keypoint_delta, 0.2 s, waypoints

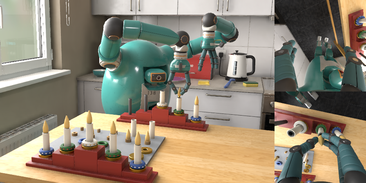R 193 301 1498, -1 100 1, 100 1 -8, 8, tips 0 -13 145, 12 12 147, -12 13 147. L 361 216 1705, 1 100 -1, -66 0 -75, 126, tips 0 75 145, 12 -74 147, -12 -74 147. Base. Camera 467, 0 20 98, 100 -1 0

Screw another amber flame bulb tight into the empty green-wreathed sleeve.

R500505499508500499491500500t500505498i500496499m500496499 L500500500 B500500500
